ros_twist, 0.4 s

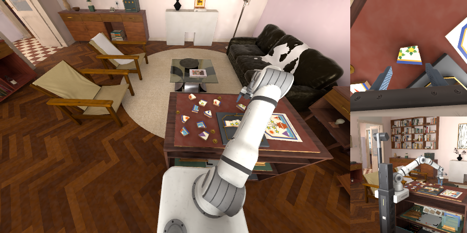R 660 -333 892, 0 0 -100, -68 -73 0, 75. Base. Head 3 52. Camera -1 154 1530, 62 3 -78, 5 -100 0

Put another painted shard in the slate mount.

twist: {linear: {x: 0.024, y: -0.016, z: -0.016}, angular: {x: -0.02, y: 0.01, z: 0.38}}
gripper: {position: 0.075}
cmd_vel: {linear: {x: 0.000, y: 0.000}, angular: {z: 0.000}}
head: {pan: 0.00, tilt: 0.00}
